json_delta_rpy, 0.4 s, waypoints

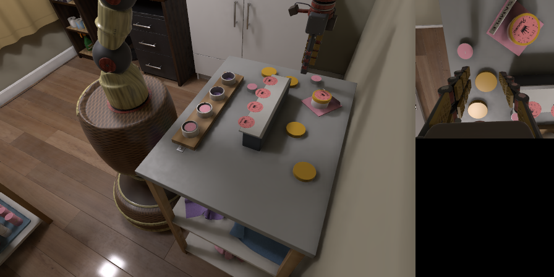R 704 47 96, 0 -1 -100, -38 -93 1, 53. Base. Camera 476 -729 601, -12 64 -76, 99 10 -7

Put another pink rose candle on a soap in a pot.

{"arm": {"position": {"x": 54.8, "y": 25.6, "z": -35.5}, "rotation": {"roll": 0.2, "pitch": -0.5, "yaw": 0.0}}, "base": {"forward": 0.2, "left": 0.1, "turn_left": 0.0}}
